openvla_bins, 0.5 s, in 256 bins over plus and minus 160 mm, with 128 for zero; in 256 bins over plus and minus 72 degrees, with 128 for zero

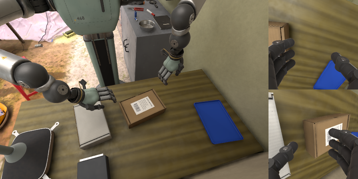R -135 61 587, 52 24 82, 73 -63 -28, 59, tips 0 -39 145, 23 37 146, 0 38 147, -23 37 147. L 200 -70 658, 10 54 84, 89 -43 17, 70, tips 0 44 145, 23 -43 147, 0 -43 146, -23 -43 147. Base. Camera 674, 2 -56 -82

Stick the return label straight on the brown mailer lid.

done
